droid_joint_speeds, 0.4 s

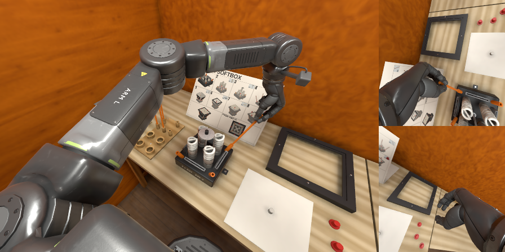R joints 103 61 -70 122 -106 102 -109, 426 -265 1141, 0 0 -100, 96 -27 0, 20, tips 15 29 124, 24 64 125, 6 64 125, -10 40 66, -21 40 59. L joints 105 10 -98 60 105 -82 -1, 538 32 1038, -32 35 -88, -56 68 47, 0, tips 15 -42 124, 24 -53 126, 6 -51 124, -10 -41 61, -21 -40 56. Torso joints 300. Base. Head 30 43. Camera 80 40 1394, 60 37 -71, 50 -86 -2

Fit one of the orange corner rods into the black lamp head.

[0.00, 0.00, 0.00, 0.01, 0.00, 0.00, 0.01, 0.79, 0.000, 0.000, 0.000, 0.000, 0.000, 0.000, 0.000, 0.000, 0.000, 0.000, 0.000, 0.000, 0.000, 0.000, 0.000, -0.10, 0.03, -0.01, -0.04, -0.02, 0.01, -0.04, 1.00, 0.000, 0.000, 0.000, 0.000, 0.000, 0.000, 0.000, 0.000, 0.000, 0.000, 0.000, 0.000, 0.000, 0.000, 0.000, 0.000, 0.000, 0.000, 0.000, 0.00, 0.00]
